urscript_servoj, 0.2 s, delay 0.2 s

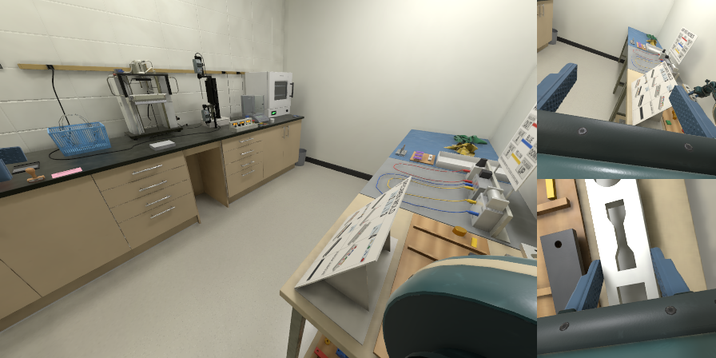R joints -49 35 85 81 -128 71 3, 8 -806 84, 18 -50 -85, -94 -35 1, 56. L joints 46 30 5 122 -83 79 -1, 412 139 460, 34 -94 -7, -93 -35 13, 110. Torso joints 436. Base. Camera 110 -43 541, 78 -40 -49, -46 -89 0
servoj([-0.8620, 0.6193, 1.4914, 1.4156, -2.2424, 1.2441, 0.0584]) # right
rq_move(126) # right
servoj([0.8060, 0.5175, 0.0929, 2.1340, -1.4428, 1.3775, -0.0151]) # left
rq_move(0) # left
set_torso([0.436])
set_base([0.000, 0.000, 0.0000])

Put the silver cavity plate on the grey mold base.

servoj([-0.8507, 0.6106, 1.4743, 1.4079, -2.2491, 1.2201, 0.0545]) # right
rq_move(149) # right
servoj([0.8044, 0.5176, 0.0945, 2.1337, -1.4417, 1.3778, -0.0165]) # left
set_base([0.000, 0.000, -0.0001])
